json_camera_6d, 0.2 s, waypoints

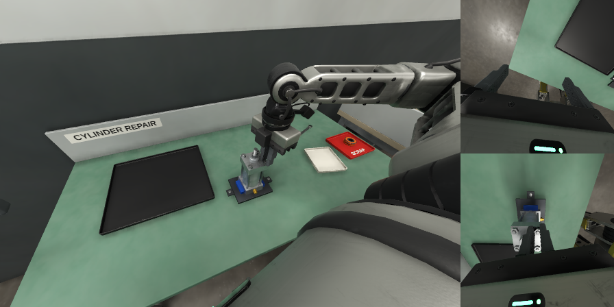R 105 16 439, 0 71 71, 57 58 -58, 12. L -409 105 213, 0 71 71, 84 -38 39, 110. Base. Head -33 45. Camera 477, 0 -71 -71
{"right": {"position": [0.105, 0.016, 0.439], "rotation": [0.824, -0.401, 0.400, 0.566, 0.582, -0.583], "gripper": 0.012}, "left": {"position": [-0.409, 0.105, 0.213], "rotation": [-0.545, -0.592, 0.594, 0.839, -0.385, 0.386], "gripper": 0.110}, "base": [0.000, 0.000, 0.000], "head": [-0.575, 0.784]}

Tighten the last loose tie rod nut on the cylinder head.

{"right": {"position": [0.106, 0.017, 0.437], "rotation": [0.976, -0.154, 0.152, 0.217, 0.690, -0.691], "gripper": 0.000}, "left": {"position": [-0.408, 0.105, 0.213], "rotation": [-0.545, -0.592, 0.594, 0.839, -0.385, 0.386], "gripper": 0.110}, "base": [0.000, 0.000, 0.000], "head": [-0.573, 0.784]}
